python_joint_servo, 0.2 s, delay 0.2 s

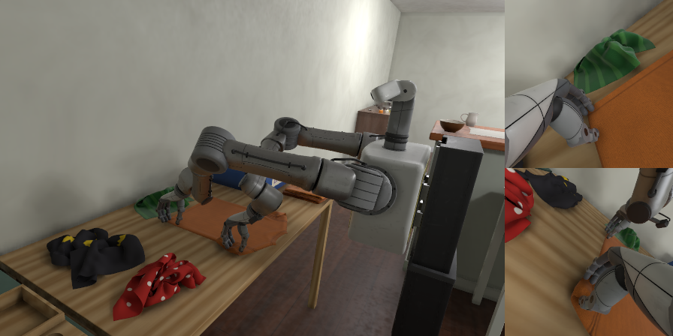R joints 100 6 -93 92 -121 80 -67, 481 184 801, -1 0 -100, 100 1 -1, 34, tips 14 26 134, 25 76 136, 6 75 136, -12 76 132. L joints 95 42 -123 86 53 -34 97, 791 162 798, 0 0 -100, -100 -1 0, 35, tips 14 -25 134, 25 -76 136, 7 -76 135, -11 -77 132. Torso joints 627. Base. Camera -65 1065 1426, 47 -83 -31, -86 -51 7
right.servo_j([1.737, 0.107, -1.627, 1.603, -2.114, 1.391, -1.169])
right.gripper.move(0.034)
right.move_thumb(0.014, 0.026, 0.134)
right.move_index(0.025, 0.076, 0.136)
right.move_middle(0.006, 0.075, 0.136)
right.move_ring(-0.012, 0.076, 0.132)
left.servo_j([1.653, 0.726, -2.139, 1.509, 0.917, -0.599, 1.692])
left.gripper.move(0.035)
left.move_thumb(0.014, -0.025, 0.134)
left.move_index(0.025, -0.076, 0.136)
left.move_middle(0.007, -0.076, 0.135)
left.move_ring(-0.011, -0.077, 0.132)
torso.move(0.627)
base.move(0.000, 0.000, 0.000)

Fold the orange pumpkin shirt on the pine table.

right.servo_j([1.732, 0.104, -1.630, 1.598, -2.117, 1.387, -1.170])
right.gripper.move(0.018)
right.move_thumb(0.016, 0.031, 0.134)
right.move_index(0.025, 0.066, 0.136)
right.move_middle(0.006, 0.066, 0.136)
right.move_ring(-0.012, 0.066, 0.132)
left.servo_j([1.649, 0.724, -2.138, 1.505, 0.916, -0.598, 1.691])
left.gripper.move(0.022)
left.move_thumb(0.015, -0.029, 0.134)
left.move_index(0.025, -0.067, 0.135)
left.move_middle(0.007, -0.068, 0.136)
left.move_ring(-0.011, -0.067, 0.132)
